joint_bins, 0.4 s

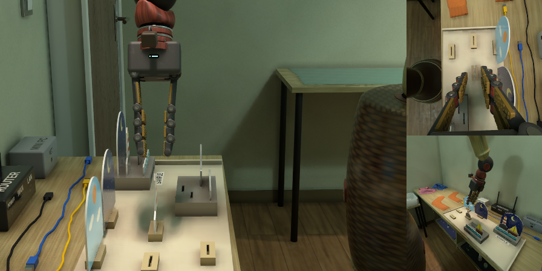R joints -5 20 29 100 36 40 52, 530 151 919, -9 38 -92, 97 23 0, 30. Torso joints 252. Camera 224 1126 1208, 21 -94 -26, -98 -22 0

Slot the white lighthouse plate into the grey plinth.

127 129 128 127 129 127 128 58 128
